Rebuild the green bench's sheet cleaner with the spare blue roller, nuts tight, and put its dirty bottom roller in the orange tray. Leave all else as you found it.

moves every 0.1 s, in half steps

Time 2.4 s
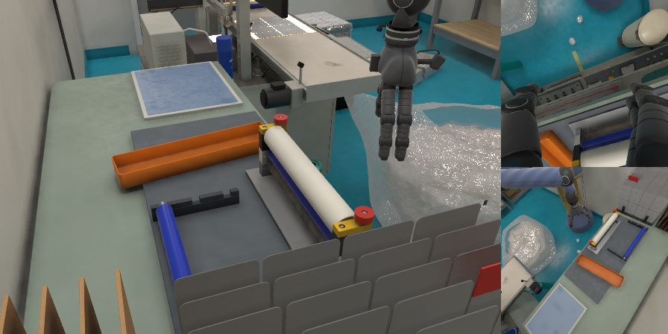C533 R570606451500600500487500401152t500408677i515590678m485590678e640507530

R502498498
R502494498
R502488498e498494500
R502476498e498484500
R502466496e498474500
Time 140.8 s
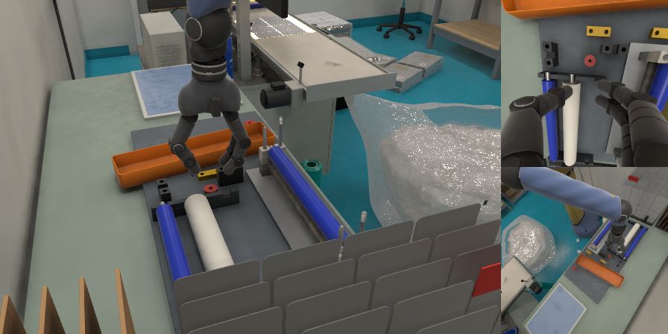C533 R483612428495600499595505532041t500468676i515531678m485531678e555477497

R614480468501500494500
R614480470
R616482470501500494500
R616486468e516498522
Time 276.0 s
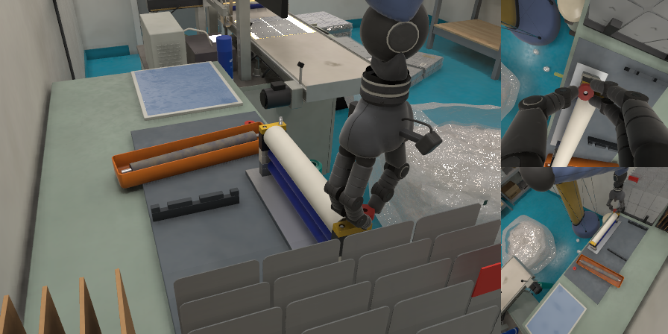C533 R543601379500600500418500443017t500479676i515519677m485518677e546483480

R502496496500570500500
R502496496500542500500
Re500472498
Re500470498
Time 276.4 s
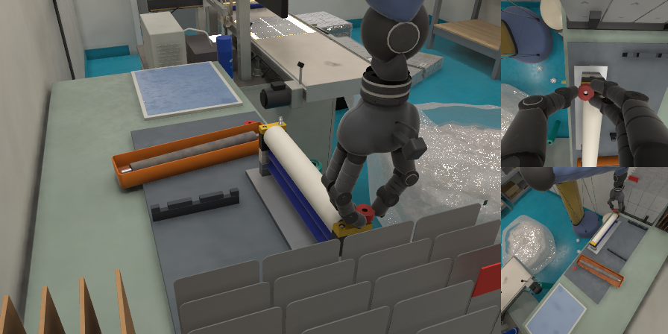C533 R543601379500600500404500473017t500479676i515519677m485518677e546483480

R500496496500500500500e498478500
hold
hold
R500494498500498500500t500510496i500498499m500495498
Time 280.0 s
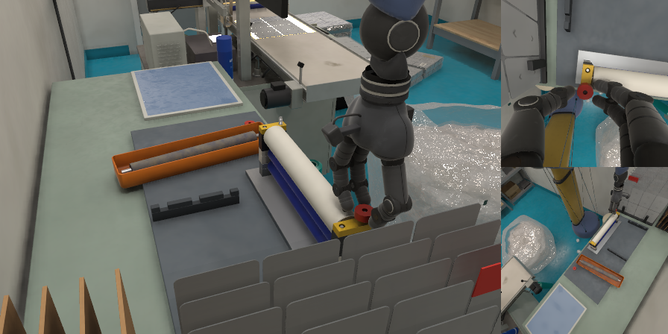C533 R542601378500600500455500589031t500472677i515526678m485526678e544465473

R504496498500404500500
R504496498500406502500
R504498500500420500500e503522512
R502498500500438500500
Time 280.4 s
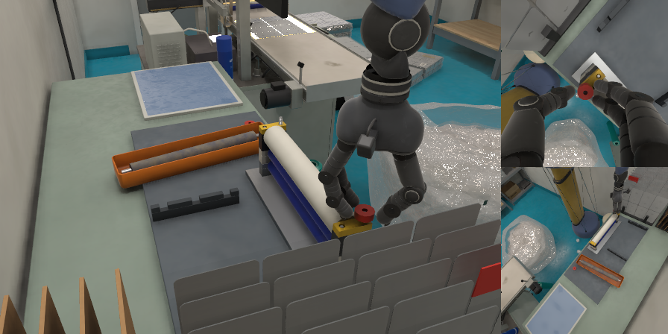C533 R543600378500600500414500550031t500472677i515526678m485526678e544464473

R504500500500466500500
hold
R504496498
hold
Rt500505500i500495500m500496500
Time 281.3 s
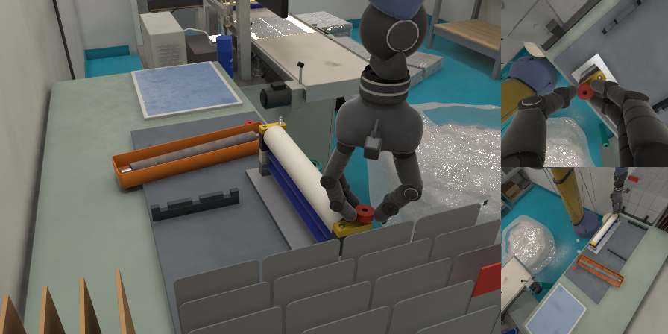C533 R542601378500600500408500540021t500477677i515520678m485521678e544465473

R502498498500512502500t500500499m500496500
R502498500500522502500t500505498i500497499m500499499
R504496500500542500500t500510497i500494498m500497498
R502496498500562500500i500495499m500498499
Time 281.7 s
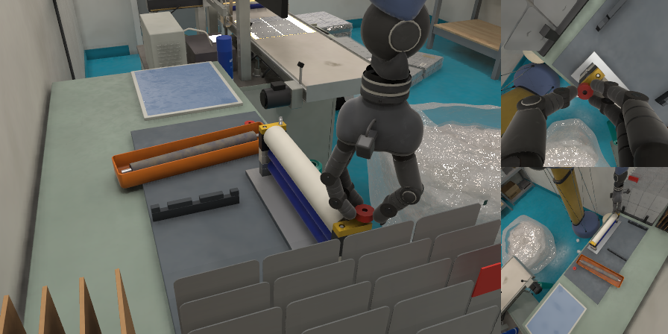C533 R542601378499600500414499551020t500477676i515520678m485519677e544466474

R502496498500582500500t500510497i500494498m500497499
R500496498500594500500t500510497i500493498m500496499e501512506
R500498498500600500500t500511496i500492497m500495498
R500496498500600502500t500512496i500491497m500494498e503514510
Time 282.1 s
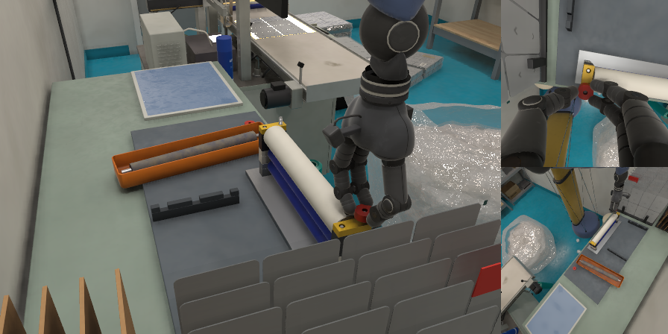C533 R542601378500600500468500595018t500478676i515519678m485518677e544469475

R500496500500600502500t500512496i500492497
R502496500500600500500e503512510
R502496500500598500500
R502498500500600500500e502510504
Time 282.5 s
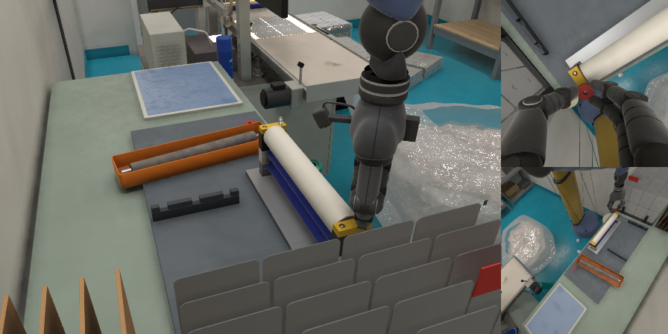C533 R542601378500600500540500592017t500478676i515519677m485518677e545472476

R502496500500600500500
R502496500500600500500
R502498500500600500500e503512510
R502496500500598500500
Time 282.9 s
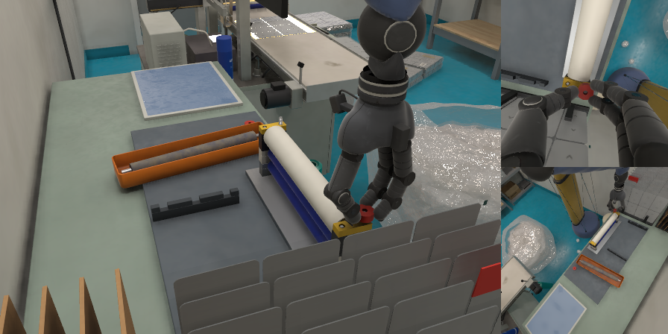C533 R542601378500600500591500541017t500479676i515519677m485518677e545474477

R504496500500600500500
R504498500500600500500e503512508
R504496500502598500500
R504496500502598500500
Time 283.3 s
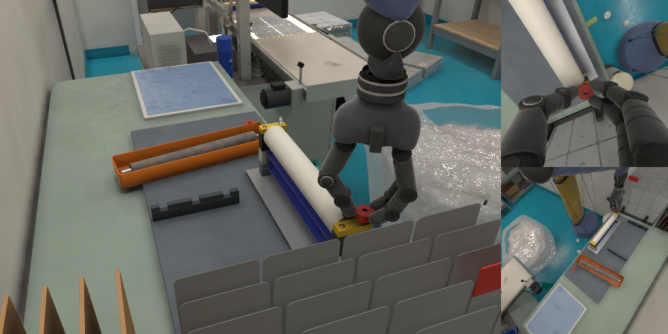C533 R542601378500600500598500478017t500479676i515519677m485518677e545476478

R504498500500600500500
R504496500500600500500
R504496498500598500500
R504498498500594500500
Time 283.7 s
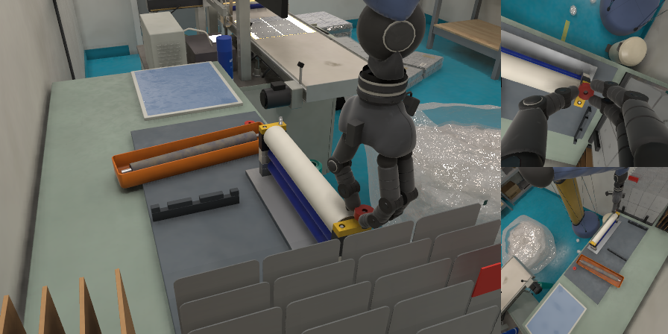C533 R542601379500600500550500414017t500479676i515519677m485518677e546480479

R504496498500596502500
R504496498500596500500
R504498498500594500500
R504496496500596500500e498488500
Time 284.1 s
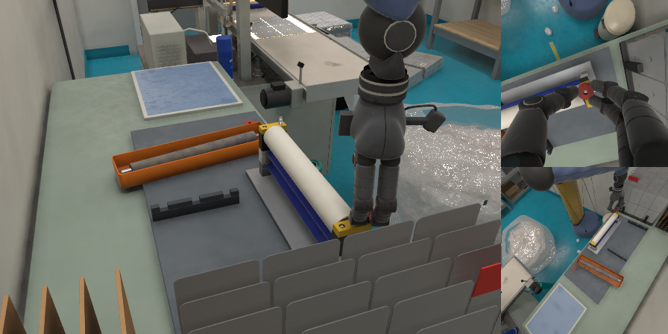C533 R542601379500600500483500401017t500479676i515519677m485518677e546483480

R504496496500596500500
R502496496500594500500e500498502
R502498498500596500500
R502498498500592500500
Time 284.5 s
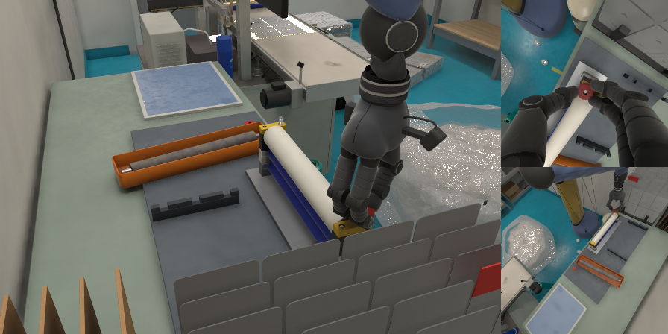C533 R542601379500600500423500437017t500479677i515519677m485518677e546482480

R502496498500580500500e502506504
R502496496500562502500
R502496496500532502500
R500496498500510500500
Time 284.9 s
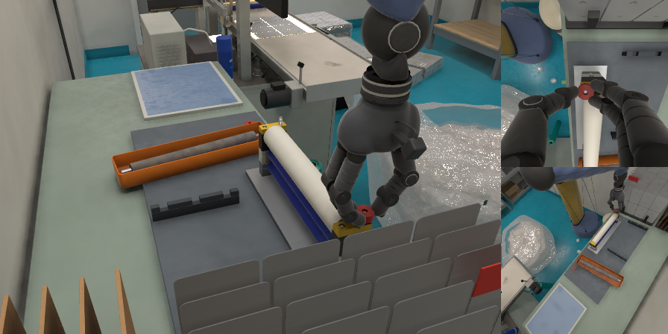C533 R543601379500600500403500476017t500479677i515519677m485518677e546483479

hold
hold
Rt500508497i500494498m500497499
R500494500500496500500t500502500i500499500m500499500
R500494500500492500500t500499500i500501500m500501500
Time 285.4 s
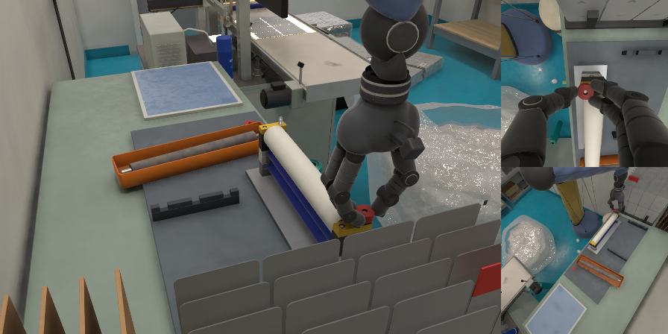C533 R542601379500600500403500476018t500478677i515519678m485518677e546483480

R502496500500486500500t500498500i500502500m500503500
R502496500500470502500t500497500i500504500m500504500e500490504
R502496500500450502500t500497499i500504500m500505500
R502496498500428500500m500503500
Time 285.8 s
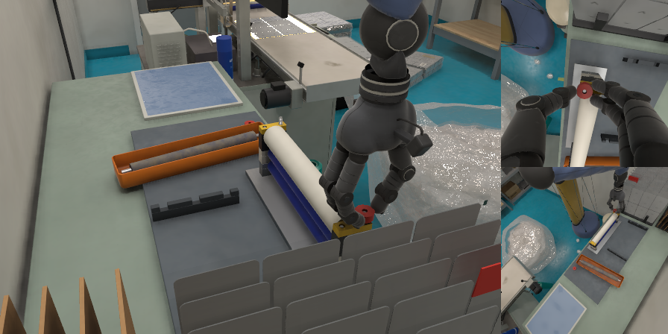C533 R542601379499600500408500461024t500475677i515522678m485521677e546481479

R504498500500412500500i500502500
R502498500500404500500t500499500i500502500m500502500e498464496
R502498500500404500500
R500494498500404500500m500502501
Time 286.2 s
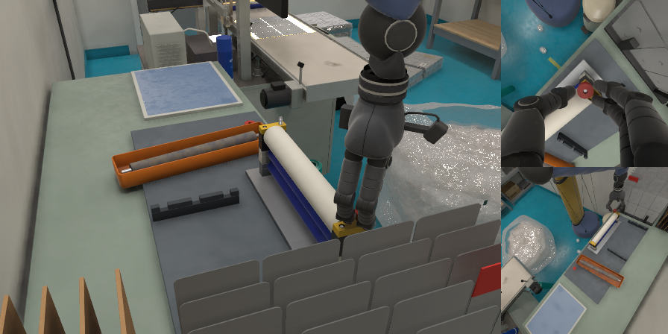C533 R542601379500600500450500413029t500473676i515525678m485524677e545476478

R504498500502404500500e500494502
R502496498500402500500
R502496498500404500500e500488500
R502498500500404500500
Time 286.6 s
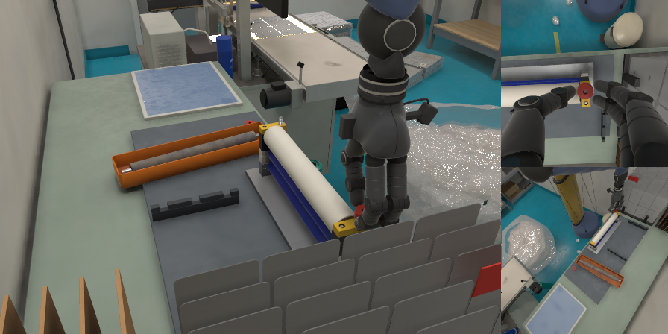C533 R542601379500600500528500404030t500473676i515525678m485526678e545474478

R502496498500404500500
R502496496500402500500e500494500
R502496498500404502500
R502498498500406502500e500492498
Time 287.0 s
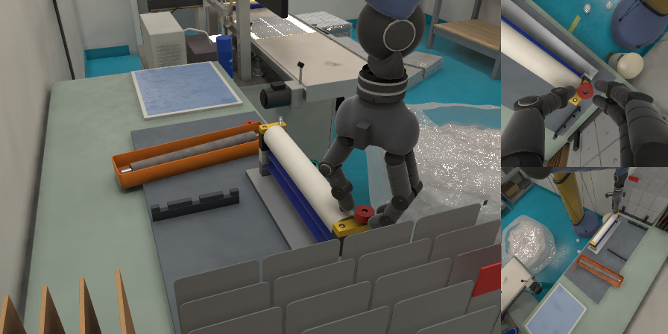C533 R542601379500600500584500446030t500473676i515525678m485526678e545472477

R504498498500408500500
R502496498502408500500
R504498498500406500500
R504498498500406500500
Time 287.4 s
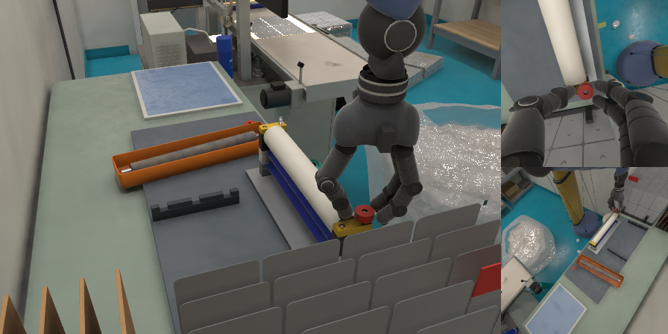C533 R542601378500600500599500511030t500473676i515525678m485526678e545471476

R504498498500404500500
R502496498500404500500
R502496498500402500500e500488500
R504496498500404502500
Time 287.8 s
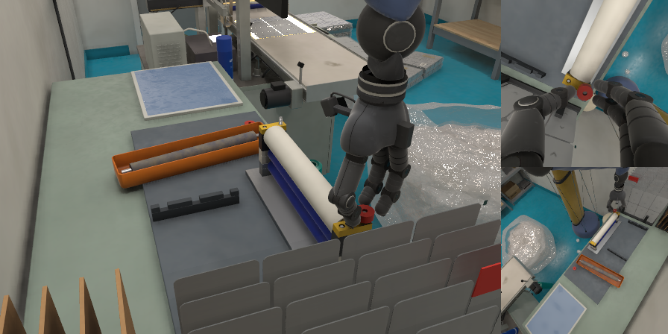C533 R542601379500600500568500574030t500473676i515525678m485526678e545470475

R504496496500404502500
R506498499500402500500e500492496
R504496500500404500500
R504496500500404500500
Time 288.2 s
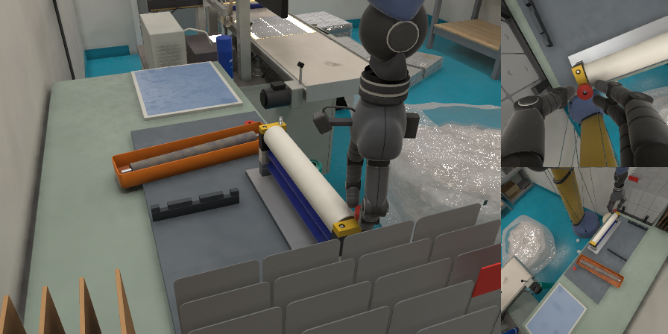C533 R542601378500600500511500599030t500473676i515525678m485526678e544467474

R504498500500402500500e500490496
R504498498500404500500
R504496498500404500500
R504496500500406500500
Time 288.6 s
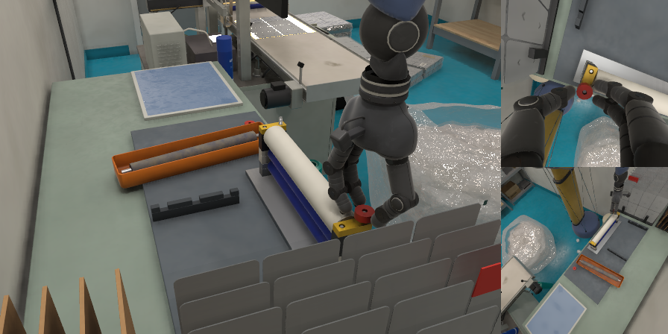C533 R542601378500600500436500577030t500473676i515525678m485526678e544465473

R502496500500416500500
R502496500500434500500
R504498498500462500500
R504498498500486500500
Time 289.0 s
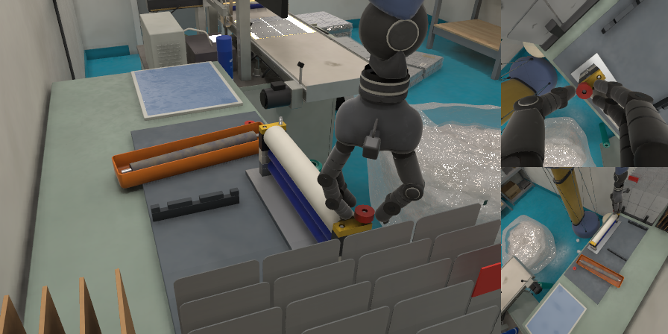C533 R542601378500600500408500539030t500473676i515525678m485526678e544464473

hold
hold
R504498498500504500500t500504500i500496500m500496500
R504498498500506500500m500495500
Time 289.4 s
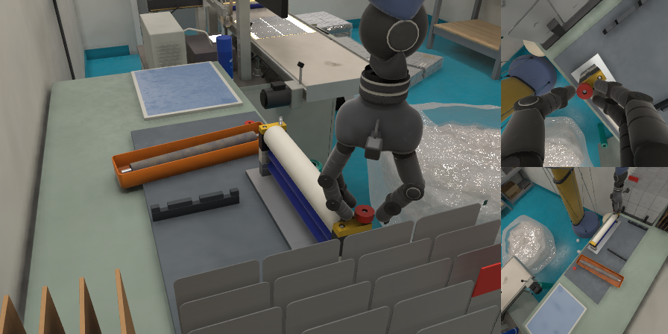C533 R542601378500600500408500538029t500474676i515525678m485525678e544464473

R504498498500506502500t500505500i500496500m500495500
R504498498500506502500t500505500i500496500m500495500
R504498498500512500500t500499500i500496500m500495500
R502498498500520500500i500496500
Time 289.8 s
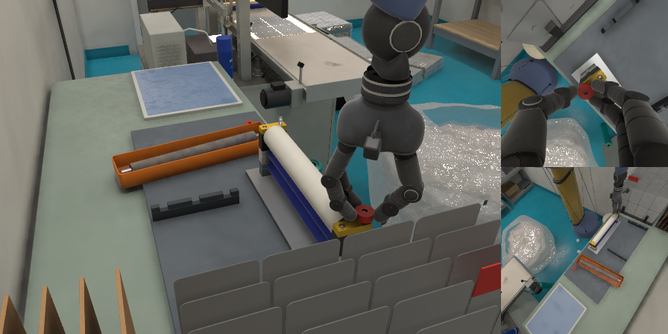C533 R543601378500600500410500544020t500477677i515520678m485519678e544464473

R502498498500538500500t500505498i500498499m500497499
R502496498500558500500t500510497i500495498m500495497
R502496498500578500500t500513496i500493497m500492496
R502496498500592500500e501514506
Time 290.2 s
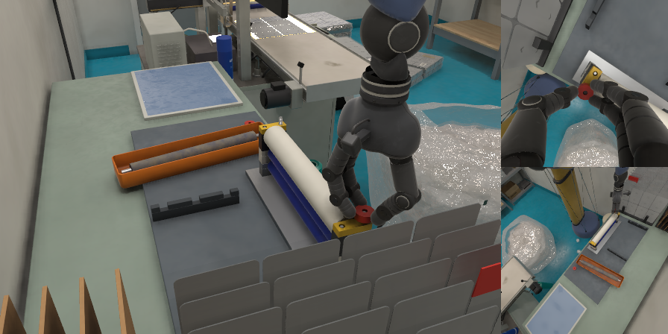C533 R542601378500600500434500576018t500478676i515519677m485518678e544467474

R502496500500598500500m500492497
R502496500500600500500
R502496500500600500500e502510504
R502496500500598500500
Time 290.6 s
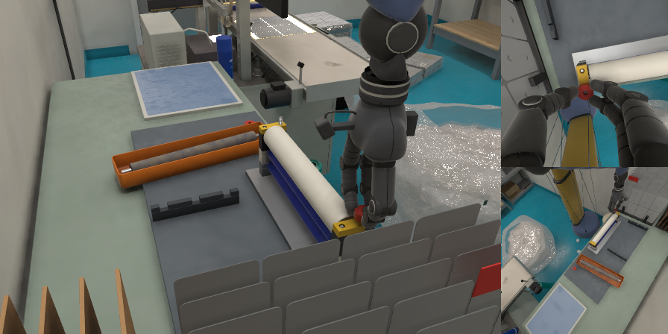C533 R542601378500600500502500600017t500478676i515518677m485518678e545469475

R502496500500600500500
R502496500502600500500
R504496500502598500500e501514506
R504496500500598502500
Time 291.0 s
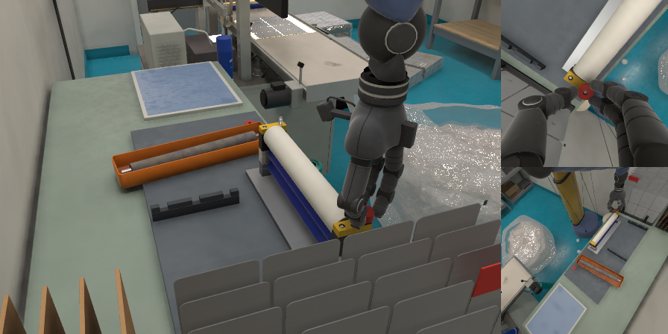C533 R542601378500600500561500579017t500478676i515518677m485518677e545472476

R504496500500600502500e503510510
R504496500500600500500
R504496500500600500500e502510504
R504496500500600500500
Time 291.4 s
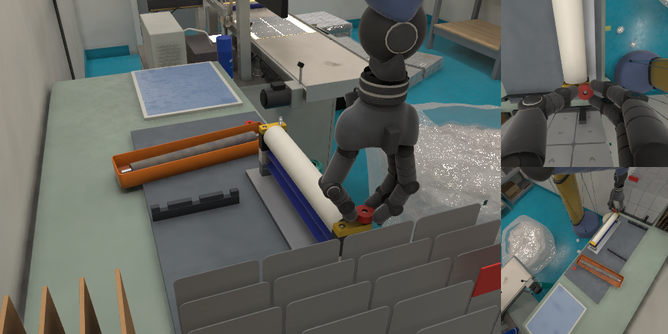C533 R542601378499600500600501509017t500478676i515518677m485518677e545474477

R504496500500600500500
R504496500500598500500e503512510
R504498500500600500500
R504498498500600500500e501508506
